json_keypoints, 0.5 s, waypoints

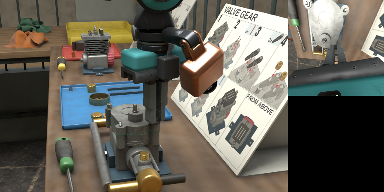R 533 -17 117, 0 0 -100, 92 39 0, 9. Camera 395 -604 373, 19 92 -35, 98 -20 0
{"arm": {"points": [533.1, -17.8, 236.9, 520.1, -22.8, 116.8, 546.9, -11.6, 117.0]}}

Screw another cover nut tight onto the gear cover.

{"arm": {"points": [533.6, -17.4, 237.6, 527.2, -9.6, 117.6, 540.2, -24.9, 117.6]}}
